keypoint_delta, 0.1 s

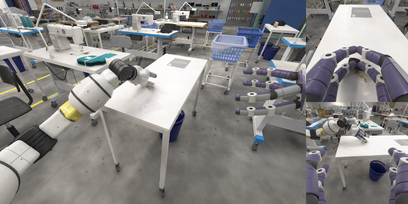R 379 290 486, -79 30 53, 54 -4 84, 202, tips 29 -117 235, 29 116 235, -29 116 235, -29 -116 235. L -24 455 897, 41 53 74, 88 0 -48, 0, tips 29 8 235, 29 -10 236, -29 -11 236, -29 14 235. Camera 1264, 0 59 81, 100 0 0

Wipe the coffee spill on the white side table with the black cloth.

R500500500500500500500500500 L524502498500498502499498502t500470484i500546473m500544475r500456476
